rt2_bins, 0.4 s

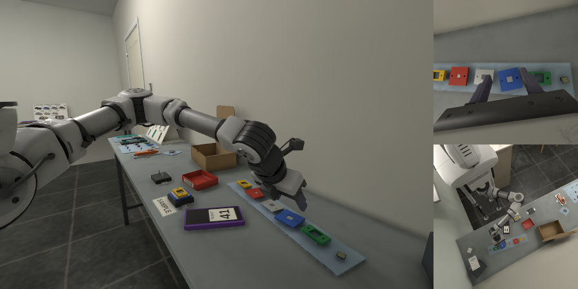R 762 -178 68, 62 -6 -78, -9 -100 1, 62. Camera 318 -381 328, 66 71 -24, 73 -69 -2

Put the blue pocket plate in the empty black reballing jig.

0 129 127 125 128 128 128 112
